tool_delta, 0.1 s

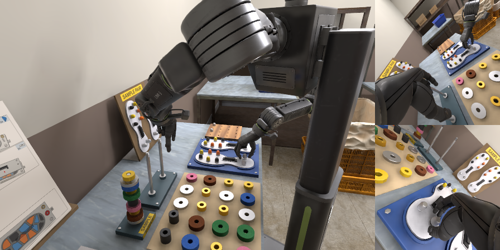R 234 527 854, -1 100 1, -100 -1 8, 27, tips 12 20 104, 20 60 105, 6 60 105, -8 35 52, -18 33 46. L -62 334 630, 0 100 0, -14 0 -99, 38, tips 13 -5 104, 12 -73 105, 5 -36 63, -9 -33 55, -18 -33 50. Base. Camera 572, -1 40 92, 100 3 0

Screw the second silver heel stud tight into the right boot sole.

R499499500500501432501t500500500i500499500r500499502l501499502 L499500500500500500499t500501500i500499500m500500500r500500500l500500500
